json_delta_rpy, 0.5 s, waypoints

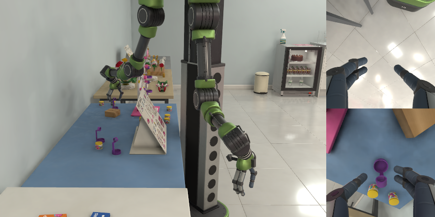R 64 -763 76, 1 -8 -100, 100 6 0, 59, tips 0 -39 145, 12 37 146, -12 38 147. L 168 610 29, -1 9 -100, -99 -13 0, 59, tips 0 39 145, 12 -37 146, -12 -37 146. Base. Camera 1086 1349 706, -55 -79 -29, -82 57 0

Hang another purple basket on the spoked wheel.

{"right": {"position": {"x": 0.6, "y": -5.0, "z": -59.8}, "rotation": {"roll": -0.2, "pitch": 0.0, "yaw": 0.0}}, "left": {"position": {"x": 0.0, "y": -0.1, "z": 0.1}}}
